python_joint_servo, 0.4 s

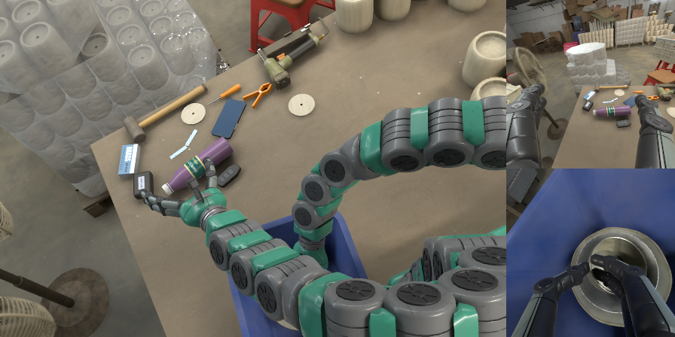R joints -64 17 3 20 46 17 4, 203 465 123, -48 39 -79, 83 49 -26, 0, tips 0 -8 144, 12 8 146, -12 7 146. L joints 68 -1 21 35 89 7 -70, 444 612 455, 91 30 -29, 25 -95 -20, 126, tips 0 75 145, 12 -74 147, -12 -74 147. Camera -109 469 1332, 50 -1 -87, -36 -91 -20
right.servo_j([-1.110, 0.301, 0.047, 0.346, 0.794, 0.305, 0.065])
right.gripper.move(0.000)
right.move_thumb(0.000, -0.008, 0.144)
right.move_index(0.012, 0.008, 0.146)
right.move_middle(-0.012, 0.007, 0.146)
left.servo_j([1.192, -0.011, 0.367, 0.610, 1.560, 0.114, -1.219])
left.gripper.move(0.126)
left.move_thumb(0.000, 0.075, 0.145)
left.move_index(0.012, -0.074, 0.147)
left.move_middle(-0.012, -0.074, 0.147)

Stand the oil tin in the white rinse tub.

right.servo_j([-1.128, 0.315, 0.064, 0.349, 0.805, 0.290, 0.015])
right.move_thumb(0.000, 0.010, 0.134)
right.move_index(0.012, -0.009, 0.137)
right.move_middle(-0.012, -0.010, 0.137)
